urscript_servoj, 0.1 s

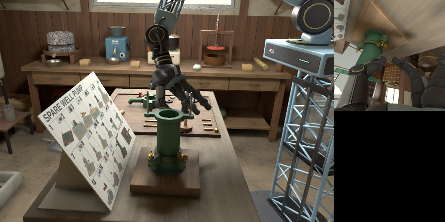R joints 26 52 35 110 -165 -33 -41, 639 172 1037, -13 57 -81, -90 -41 -15, 14, tips 0 -20 176, 30 124 157, 0 17 178, -30 124 157. Torso joints 708. Base. Camera 859 985 1392, -21 -90 -37, -98 21 2
servoj([0.4483, 0.9101, 0.6057, 1.9259, -2.8822, -0.5728, -0.7154])
rq_move(232)
set_thumb([0.000, -0.020, 0.176])
set_index([0.030, 0.124, 0.157])
set_middle([0.000, 0.017, 0.178])
set_ring([-0.030, 0.124, 0.157])
set_torso([0.708])
set_base([0.000, 0.000, 0.0000])

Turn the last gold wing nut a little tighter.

servoj([0.3059, 0.9311, 0.4582, 1.7622, -2.8710, -0.8197, -0.9369])
set_thumb([0.000, -0.019, 0.176])
set_ring([-0.030, 0.124, 0.158])
set_torso([0.706])
